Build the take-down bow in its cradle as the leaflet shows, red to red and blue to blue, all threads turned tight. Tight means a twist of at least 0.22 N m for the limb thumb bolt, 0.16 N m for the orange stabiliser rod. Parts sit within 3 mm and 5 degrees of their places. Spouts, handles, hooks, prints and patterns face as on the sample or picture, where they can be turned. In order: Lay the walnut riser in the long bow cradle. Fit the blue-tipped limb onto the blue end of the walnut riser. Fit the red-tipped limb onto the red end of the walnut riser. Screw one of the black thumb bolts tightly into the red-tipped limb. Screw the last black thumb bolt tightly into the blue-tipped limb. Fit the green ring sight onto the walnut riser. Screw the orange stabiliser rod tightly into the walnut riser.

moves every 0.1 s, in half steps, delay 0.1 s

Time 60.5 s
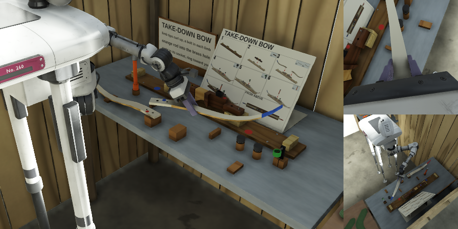C531 R525684564555583495491500400037e409617596

R462486581500418500500e483506496
R462488581501418501500e494508502
R462494584500416500500e508494501
R461496588501416501500e517474498
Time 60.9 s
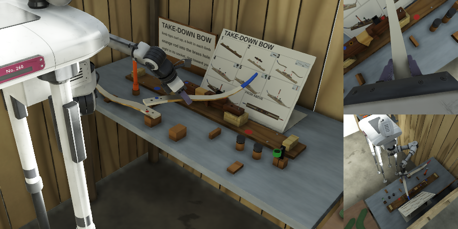C531 R517681580549583526546500411037e405618594

R460498591501418501500e524490503
R460500594500418500500e528520513
R462504595500418500500
R463506597499418501500
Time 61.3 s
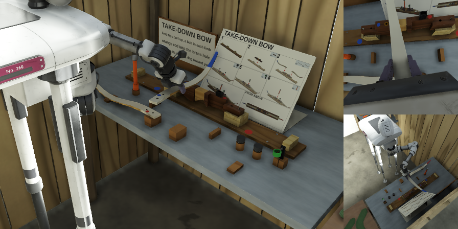C531 R509680598527583549587501451037e409617595

R470506604500418503500
R478508611501420501500e555506510
R490510618501426501500e560508511
R500512620500434500500e567512510
